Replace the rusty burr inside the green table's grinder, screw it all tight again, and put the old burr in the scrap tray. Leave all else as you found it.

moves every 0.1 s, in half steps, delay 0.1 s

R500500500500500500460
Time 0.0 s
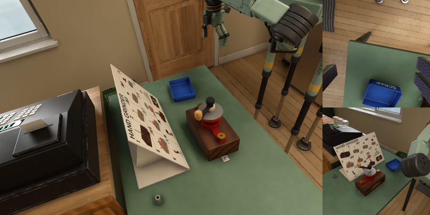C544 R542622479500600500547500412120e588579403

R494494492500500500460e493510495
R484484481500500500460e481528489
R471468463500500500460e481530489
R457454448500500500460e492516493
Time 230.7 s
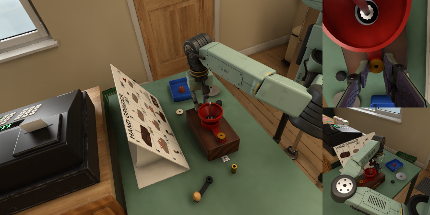C544 R515642396500600500400500490025e573591327

R500500500500608500500
R500500500500622500500
R500500500500622500500e485532496
R500500500500622500500e491516500
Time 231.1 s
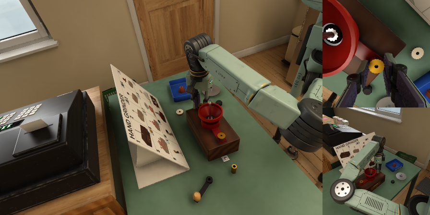C544 R515642396500600500423500564025e569600326

R498500501500622500500e497506499
R498500501500626500500e498502501
R498500501500624500500e503492501
R498500501500622500500
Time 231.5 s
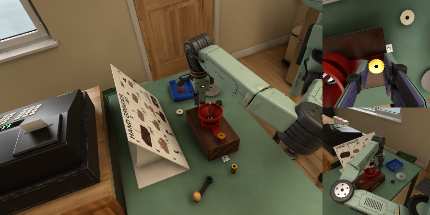C544 R515642396500600500501500600025e568603325

R498500501500624500500e500498500
R498500501500624500500
R498500501500622500500e503494501
R499500503500626500500e501496502
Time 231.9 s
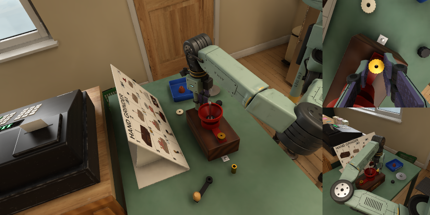C544 R515642396500600500578500563025e567603325

R499500503501620502500e504492500
R501500502500604500500
R502500499500580500500
R500500500500544500500
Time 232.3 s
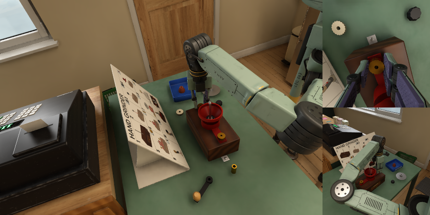C544 R515642396500600500599500489025e567602326

R500500500500518500500
hold
R500500500500502500500
R500500500500502500514
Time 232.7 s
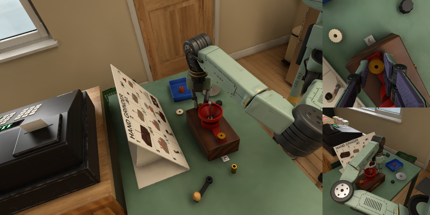C544 R515642396500600500597500477025e567605325

R500500500500500500509
hold
hold
R500498500
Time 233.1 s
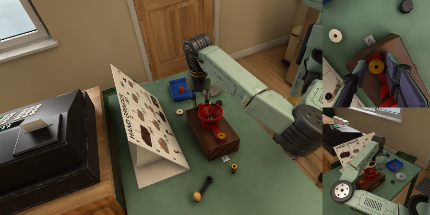C544 R515642396500600500597500477034e567605325

R500480500
R501458502
R501426502
R500400500
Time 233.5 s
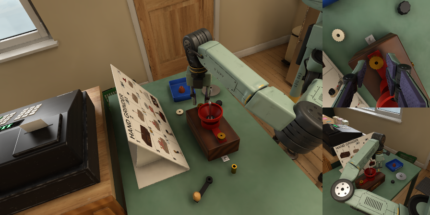C544 R515636396500600500597500477034e567603326

R502388495500496500500
R507388488500490500500
R519392471500486500500
R528408453498484501500e546448498
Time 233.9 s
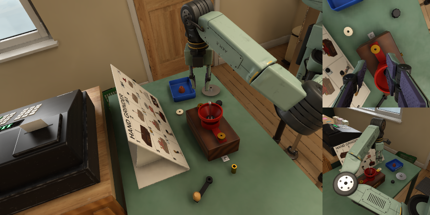C544 R516613394500600500598500481034e568592331

R539442430498482501500e568462475
R544480414499482498500e579486457
R544518403501480497500e579514443
R537544404500478500500
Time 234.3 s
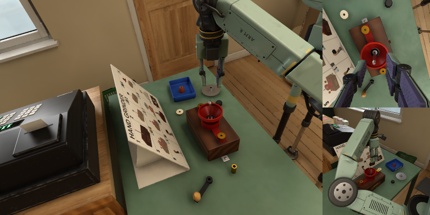C544 R524603379500600500600500493034e581584326

R532564406500478500500
R527574413499478498500e583526457
R522580418499478498500e583520466
R519584421499478498500e569534468
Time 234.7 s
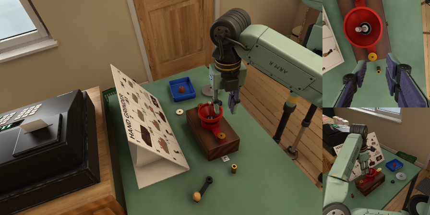C544 R531617360500600500600500510034e597592314

R514590424500480500500e558546469
R510590430500482500500e562524481
R510590435498484501500e556520486
R507586441498488501500e542532486
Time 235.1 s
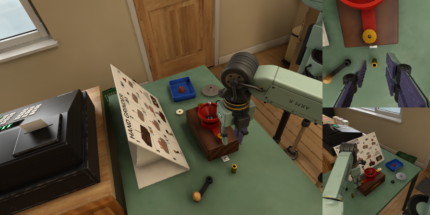C544 R534636345500600500597500524034e611599309

R502574454500490500500
R501550470
R500526487
R500508496
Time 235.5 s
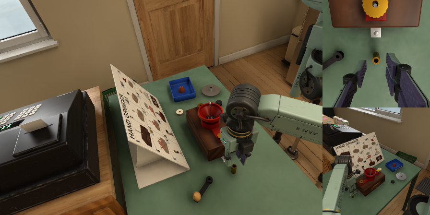C544 R534650336500600500596500529034e618605306

hold
hold
R500510500
R500522500
R500532500
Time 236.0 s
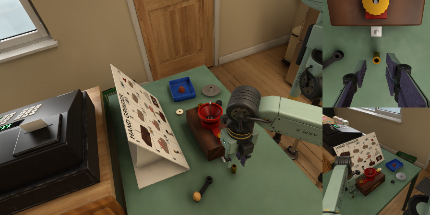C544 R534651336500600500596500529034e618606306

R500534500
R500530500
R500522500
R500510500
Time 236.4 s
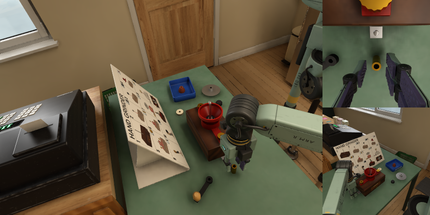C544 R534657336500600500596500529034e618609305

hold
hold
R500500500500498500466
hold
R500500500500500500500
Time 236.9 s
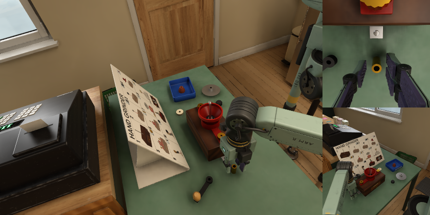C544 R534659336500600500595500530034e618610305

hold
hold
hold
hold
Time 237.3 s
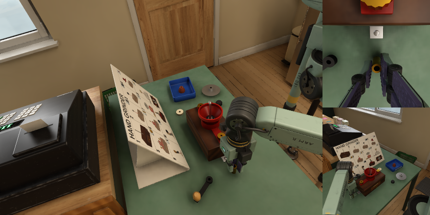C544 R534659336500600500595500530014e618610305

hold
hold
hold
R500490500
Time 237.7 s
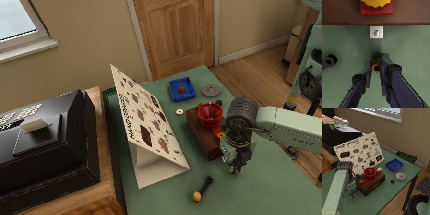C544 R534659336500600500595500530013e618610305

R500474500
R498450505
R496424511
R494404519
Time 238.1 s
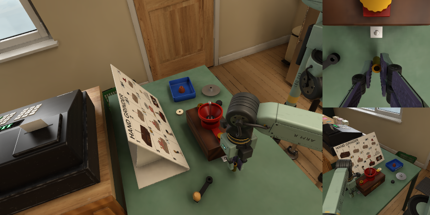C544 R534653336500600500595500530013e618607305

R493400526
R487400537
R485406547
R482408558
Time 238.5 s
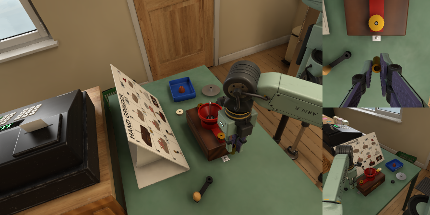C544 R533633341500600500595500530013e613597309

R480416563
R475426572
R473436580
R472448587e436468538
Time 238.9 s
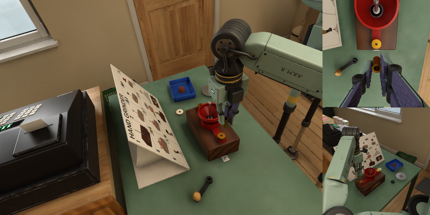C544 R528615355500600500595500530013e604585316

R473462589e429486533
R475482577
R482504554
R490512529
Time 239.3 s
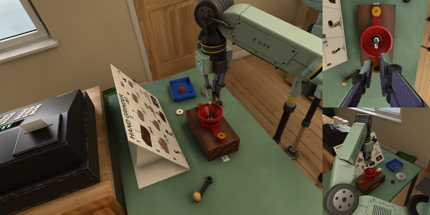C544 R523607373500600499596500530013e590580324

hold
R499502503
hold
hold
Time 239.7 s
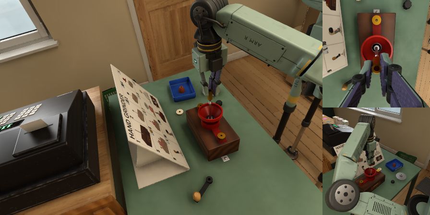C544 R521609376500600500595500530013e588580325

R500508500
R500518500
R499524498
R500524500
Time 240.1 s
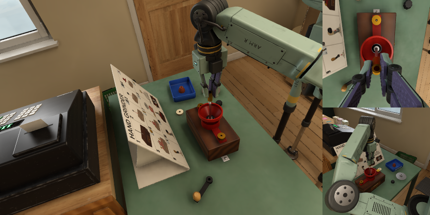C544 R521611376500600500595500530013e588581325

R500526500
R500528500
R500542500
R500556500
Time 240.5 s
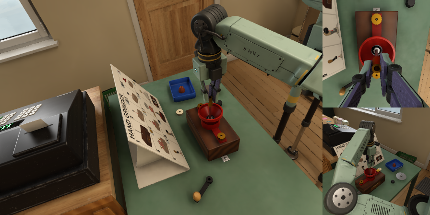C544 R521617376500600500595500530013e588583323

R500566500
R500562500
R502550499
R500532500
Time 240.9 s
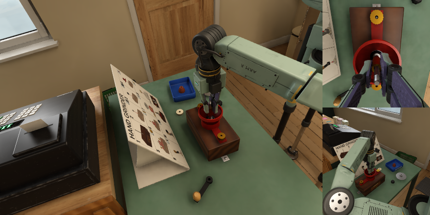C544 R521630376500600500595500530013e588588320

R500516500
hold
hold
R500500500500500500514
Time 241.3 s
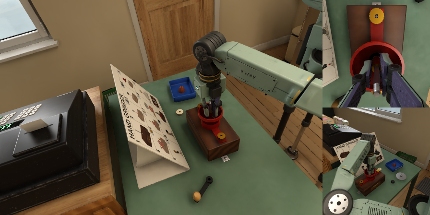C544 R521633376500600500595500530013e588590319

hold
hold
hold
hold
